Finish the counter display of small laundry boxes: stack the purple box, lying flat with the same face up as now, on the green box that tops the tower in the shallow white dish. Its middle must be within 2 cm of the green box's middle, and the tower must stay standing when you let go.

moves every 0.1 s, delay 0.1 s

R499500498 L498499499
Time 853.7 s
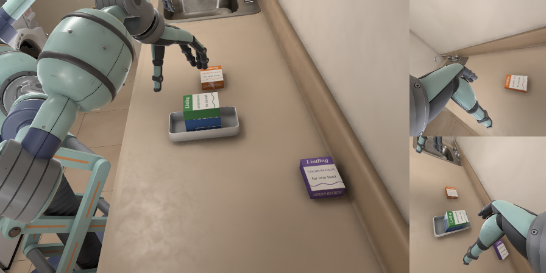C542 R475598411500600501565500576096t515488623i521606624m504606625r487607622e427583320 L452603509500600501434500425096t515512623i521394624m504394625r487393622e363570529

Rt500499499i500502499 L499499499
Rt500492497i500509496m500505498r500502499
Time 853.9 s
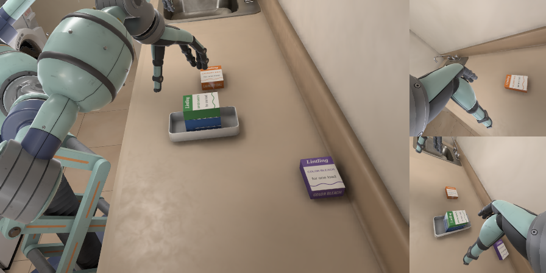C542 R475598411500600500565500576096t515488623i521606624m504606625r487607622e427583320 L452603509500600500434500425096t515512623i521394624m504394625r487393622e363570529

Rt498485492i500517491m500513492r500510495
Rt500481487i500521485m500518487r500513492
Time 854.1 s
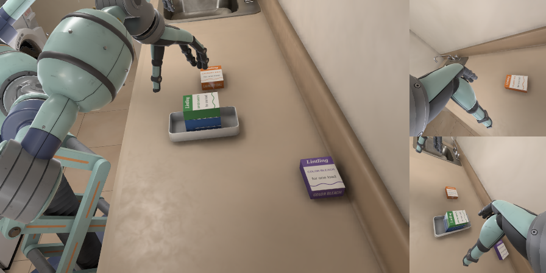C542 R475598411500600500565500576096t515483621i521609623m504609624r487608621e427583320 L452603509500600500434500425096t515512623i521394624m504394625r487393622e363570529

Rt500484487i500514489m500517487r500520485
Rt500491492i500510490m500511491
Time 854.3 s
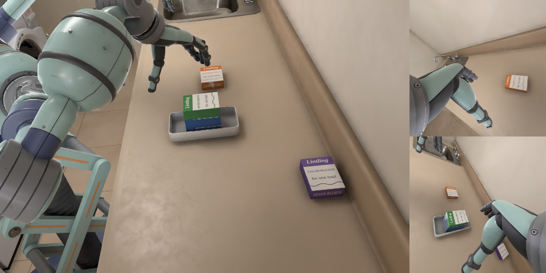C542 R475598411500600500565500576096t515471614i521623615m504622615r487618615e427583320 L452603509500600500434500425096t515512623i521394624m504394625r487393622e363570529

Rt501495495i500505494m500506495
Rt501498498r500503497
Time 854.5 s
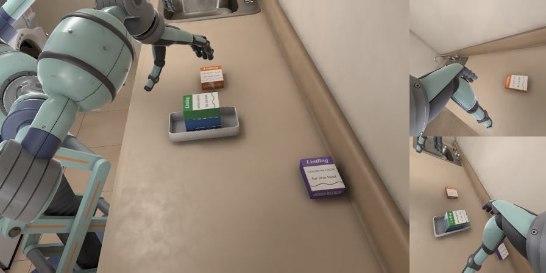C542 R475598411500600500565500576096t514465608i521628609m504629609r487629606e427583320 L452603509500600500434500425096t515512623i521394624m504394625r487393622e363570529

Rt501501500i500499501m500500501r500499500
R502500497500502500500t500505505i500495505m500496504r500496504
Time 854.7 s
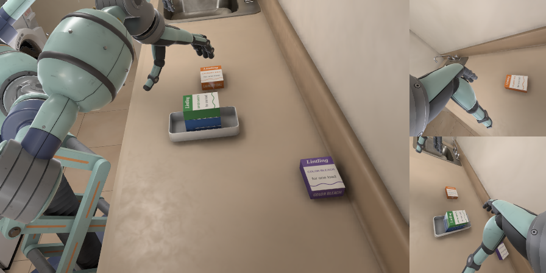C542 R475598411500600500565500576096t515464607i521629607m504630609r487630605e427583320 L452603509500600500434500425096t515512623i521394624m504394625r487393622e363570529

R507502496501506500500t500509507i500492507m500492506r500492507
R513503494501510501500t500510508i500494505m500494505r500490508
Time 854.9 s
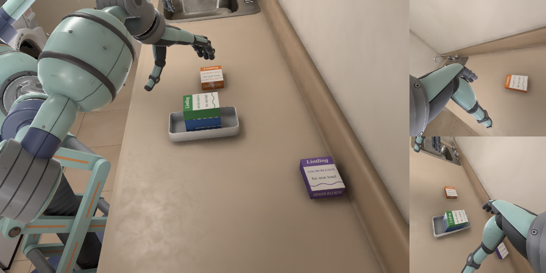C542 R476598410500600501567500574096t515467610i521626611m504628611r487627607e427583320 L452603509500600500434500425096t515512623i521394624m504394625r487393622e363570529

R517504493501513501500t500505504i500494504m500495504r500495504
R521505492501515501500t500499500i500495504m500495504r500496503
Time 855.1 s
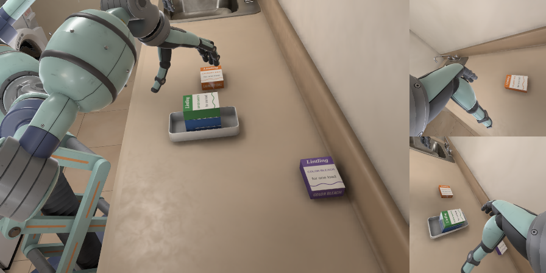C542 R481600409498600502575500566096t515474615i521621614m504623615r487620613e426581321 L452603509500600500434500425096t515512623i521394624m504394625r487393622e363570529

R523507491501517501500t500498498
R525507491502519500500t500501500
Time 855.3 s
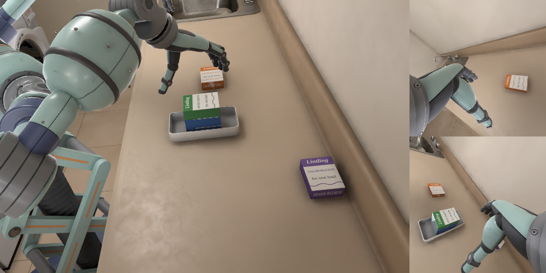C542 R486601407497600503583501556096t515473614i521618617m504619617r487619614e426579321 L452603509500600500434500425096t515512623i521394624m504394625r487393622e363570529

R525507490502519500500
R524507490502519500500t500503502i500498501m500498501
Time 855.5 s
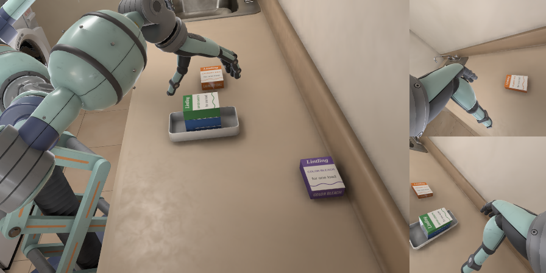C542 R490602406498600504589500546096t515474615i521617617m504619618r487618615e426578322 L452603509500600500434500425096t515512623i521394624m504394625r487393622e363570529

R524508491502519500500i500500499m500499500
R524508491502519500500i500501499
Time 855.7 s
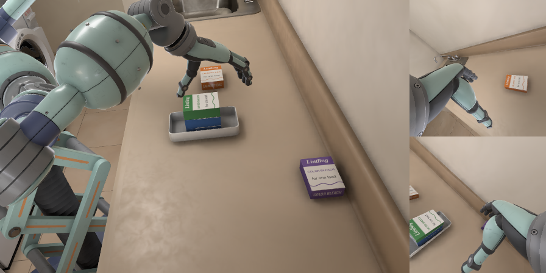C542 R497605404498600507596500530096t515475616i521616618m504617618r487618615e427575323 L452603509500600500434500425096t515512623i521394624m504394625r487393622e363570529

R524509491502518500500m500501500
R524509491501518500500
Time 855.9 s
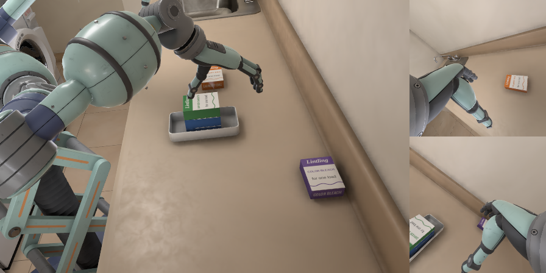C542 R501606403498600508598500519096t515476616i521617617m504618618r487618615e427574324 L452603509500600500434500425096t515512623i521394624m504394625r487393622e363570529

R524509491501519500500
R524509491502519499500
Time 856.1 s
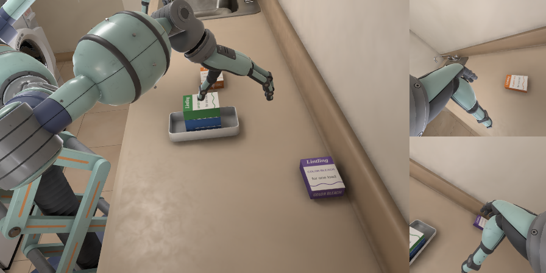C542 R507608401499600509600501505096t515476616i521618617m504618618r487618615e429572326 L452603509500600500434500425096t515512623i521394624m504394625r487393622e363570529

R523510491502518499500
R523510491502518499500
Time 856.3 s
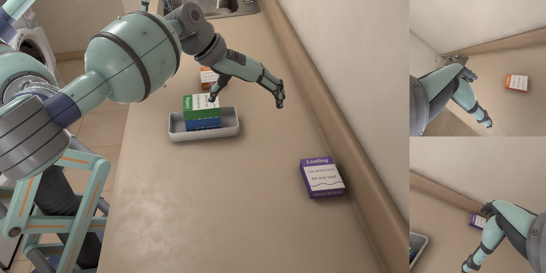C542 R514611399501599511599500487096t515476616i521618617m504619618r487618615e433570329 L452603509500600500434500425096t515512623i521394624m504394625r487393622e363570529

R523510492502519499500
R522511492502519499500
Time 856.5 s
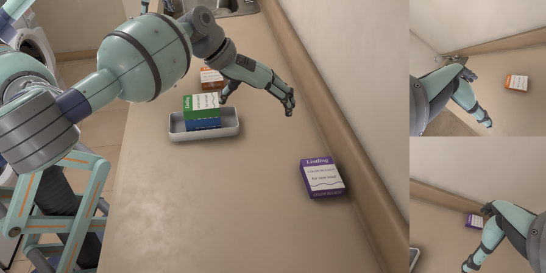C542 R519614397503599513596500473096t515476616i521618617m504618618r487618615e437569331 L452603509500600500434500425096t515512623i521394624m504394625r487393622e363570529

R522512491502519499500
R522512491502518499500
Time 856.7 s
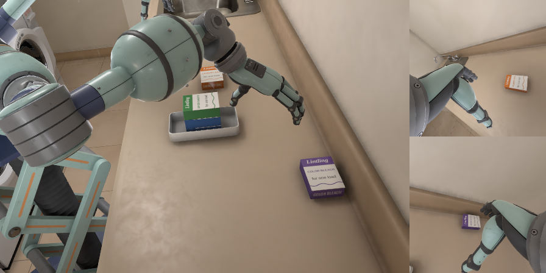C542 R523616396505599513593500463096t515476616i521618617m504618618r487618615e439569333 L452603509500600500434500425096t515512623i521394624m504394625r487393622e363570529

R521513492501518498500
R520513492501519498500e529505523
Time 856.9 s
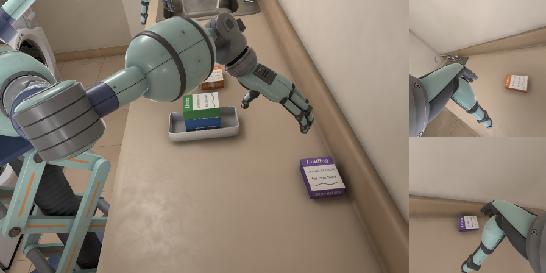C542 R529619394508599514585500447096t515476616i521618617m504618618r487618615e445570336 L452603509500600500434500425096t515512623i521394624m504394625r487393622e363570529

R520514492502519498500e529507524
R520514493502518498500e530510524
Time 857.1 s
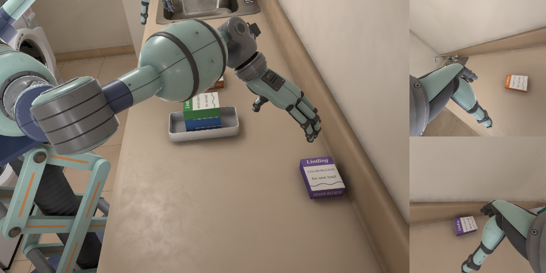C542 R534623392511598514576500435096t515476616i521618617m504618618r487618615e449571340 L452603509500600500434500425096t515512623i521394624m504394625r487393622e363570529

R519515492501518498500e529511525
R518516491501519498500e528511526
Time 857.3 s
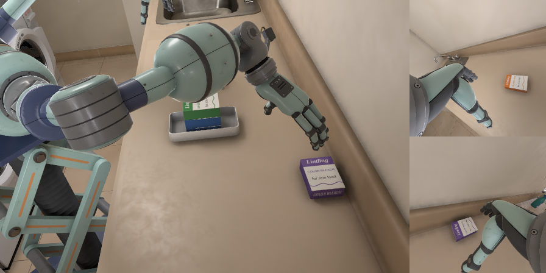C542 R539626391514598513566500425096t515476616i521618617m504618618r487618615e453573343 L452603509500600500434500425096t515512623i521394624m504394625r487393622e363570529

R517517492501519498500e527511527
R517517492501518498500e526508530
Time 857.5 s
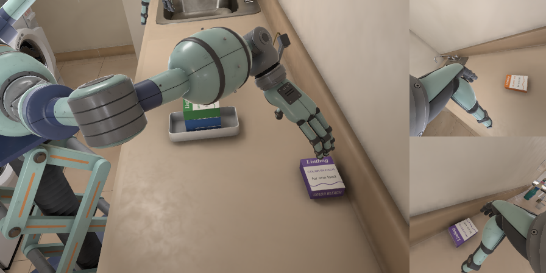C542 R544630389517598511554500416096t515476616i521618617m504618618r487618615e458575347 L452603509500600500434500425096t515512623i521394624m504394625r487393622e363570529

R516519493501518498500
R515520494501519497500
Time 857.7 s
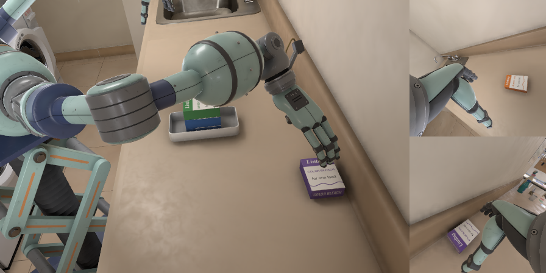C542 R547633388519598510545500411096t515476616i521618617m504618618r487618615e460576349 L452603509500600500434500425096t515512623i521394624m504394625r487393622e363570529

R513520494501518497500
R511519495501517497500
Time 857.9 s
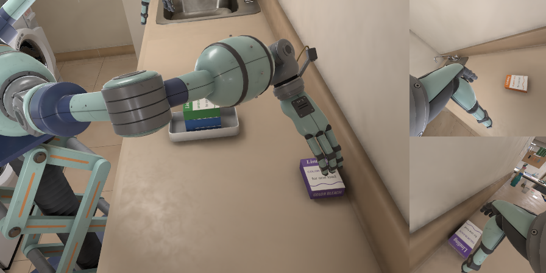C542 R552639387522597507528500404096t515476616i521618617m504618618r487618615e466578356 L452603509500600500434500425096t515512623i521394624m504394625r487393622e363570529

R509518496500515498500
R506515496500512498500
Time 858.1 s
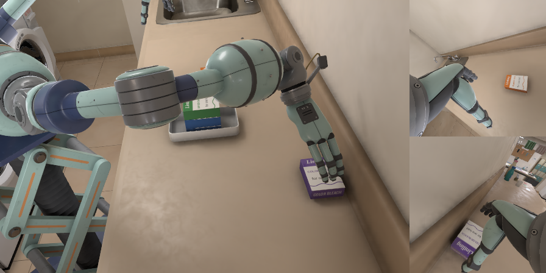C542 R554643386524597505519500402096t515476616i521618617m504618618r487618615e468578359 L452603509500600500434500425096t515512623i521394624m504394625r487393622e363570529

R503511497500509498500
R500506497500506499500
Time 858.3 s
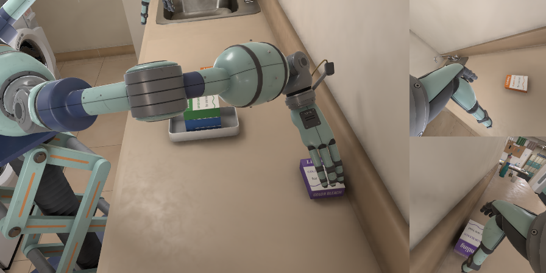C542 R555646386525597503510500401096t515476616i521618617m504618618r487618615e470579364 L452603509500600500434500425096t515512623i521394624m504394625r487393622e363570529

hold
hold
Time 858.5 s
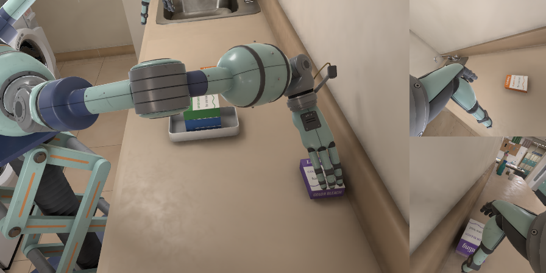C542 R556648386526597502507500400096t515476616i521618617m504618618r487618615e471580366 L452603509500600500434500425096t515512623i521394624m504394625r487393622e363570529

hold
hold
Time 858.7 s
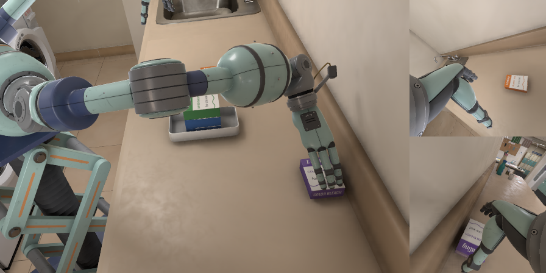C542 R556647386526597502507500400096t515476616i521618617m504618618r487618615e471580366 L452603509500600500434500425096t515512623i521394624m504394625r487393622e363570529

hold
R497497495
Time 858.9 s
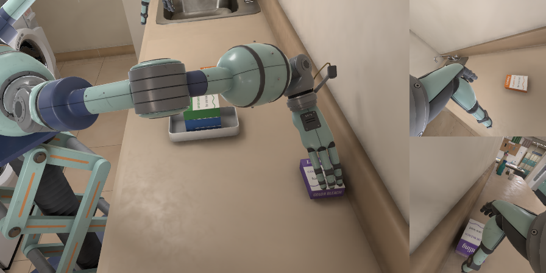C542 R556648386526597502507500400096t515476616i521618617m504618618r487618615e471579366 L452603509500600500434500425096t515512623i521394624m504394625r487393622e363570529

hold
R497497496
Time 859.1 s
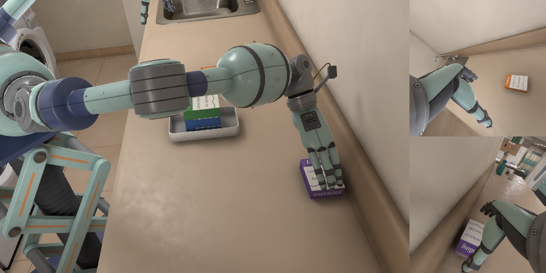C542 R556647385526597502507500400096t515476616i521618617m504618618r487618615e471580366 L452603509500600500434500425096t515512623i521394624m504394625r487393622e363570529

hold
hold
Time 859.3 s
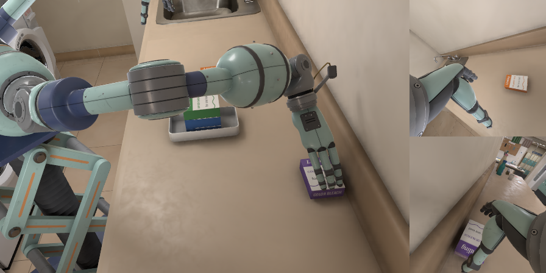C542 R556647385526597502507500400096t515476616i521618617m504618618r487618615e471579365 L452603509500600500434500425096t515512623i521394624m504394625r487393622e363570529

R497500497m500499500
R497509497t500504502i500496502m500495502r500496503
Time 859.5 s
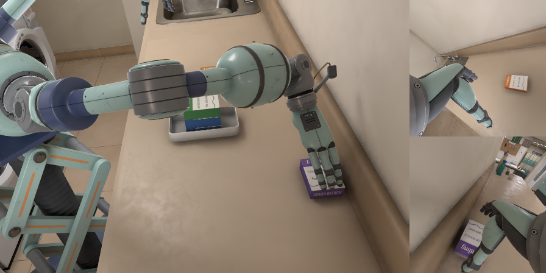C542 R555647385526597502507500400096t515476616i521618617m504618618r487618615e471580365 L452603509500600500434500425096t515512623i521394624m504394625r487393622e363570529

R496518496t500505503i500495503m500495503r500495503
R496520497i500496503m500496503r500495503
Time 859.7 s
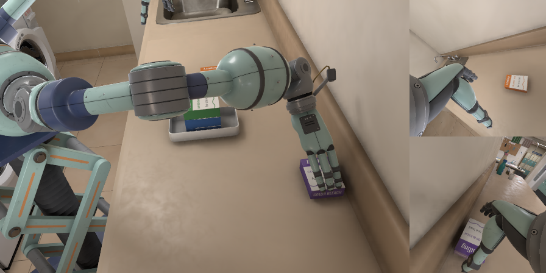C542 R555652385526597502507500400096t515479618i521615618m504615620r487615617e472581365 L452603509500600500434500425096t515512623i521394624m504394625r487393622e363570529

R497517497i500497502m500496503r500495503
R497510497i500496503m500495503r500495503
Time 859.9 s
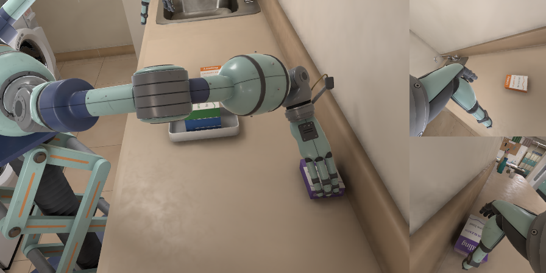C542 R555655385526597502507500400096t515481619i521613620m504613621r488613618e472582365 L452603509500600500434500425096t515512623i521394624m504394625r487393622e363570529

R497505497t500501501i500495503m500495503r500495503
R497501498t500502501i500495503m500495502r500495502
